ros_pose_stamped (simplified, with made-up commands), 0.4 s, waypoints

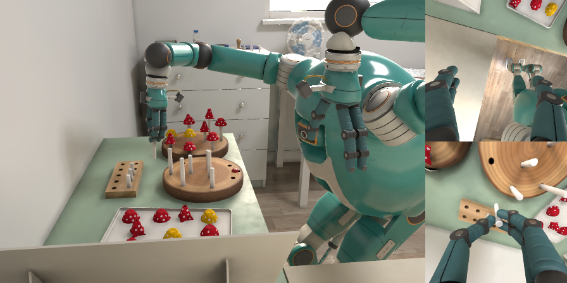R 581 -144 148, 13 2 -99, -24 97 -2, 1, tips 0 -9 145, 12 9 146, -12 10 146. L 296 325 263, 0 0 -100, 0 -100 0, 126, tips 0 75 145, 12 -74 147, -12 -74 147. Base. Camera 677 874 528, -24 -90 -37, -96 27 -1
right_pose: {position: {x: 0.5810, y: -0.1437, z: 0.1476}, orientation: {x: -0.123, y: 0.990, z: 0.000, w: 0.065}}
right_gripper: {position: 0.0014}
right_thumb: {thumb_x: 0.0000, thumb_y: -0.0090, thumb_z: 0.1450}
right_index: {index_x: 0.0115, index_y: 0.0092, index_z: 0.1465}
right_middle: {middle_x: -0.0115, middle_y: 0.0099, middle_z: 0.1463}
left_pose: {position: {x: 0.2958, y: 0.3253, z: 0.2628}, orientation: {x: 1.000, y: 0.000, z: 0.001, w: 0.001}}
left_gripper: {position: 0.1261}
left_thumb: {thumb_x: 0.0000, thumb_y: 0.0751, thumb_z: 0.1455}
left_index: {index_x: 0.0115, index_y: -0.0741, index_z: 0.1465}
left_middle: {middle_x: -0.0115, middle_y: -0.0741, middle_z: 0.1465}
base: {forward: 0.0000, left: 0.0000, turn_left: 0.000}

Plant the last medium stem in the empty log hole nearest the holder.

right_pose: {position: {x: 0.5033, y: -0.1737, z: 0.1180}, orientation: {x: -0.123, y: 0.991, z: 0.002, w: 0.060}}
right_gripper: {position: 0.0000}
right_thumb: {thumb_x: 0.0000, thumb_y: -0.0069, thumb_z: 0.1442}
right_index: {index_x: 0.0115, index_y: 0.0078, index_z: 0.1459}
right_middle: {middle_x: -0.0115, middle_y: 0.0080, middle_z: 0.1463}
left_pose: {position: {x: 0.2956, y: 0.3253, z: 0.2626}, orientation: {x: 1.000, y: 0.000, z: 0.000, w: 0.000}}
base: {forward: -0.0001, left: 0.0001, turn_left: 0.000}
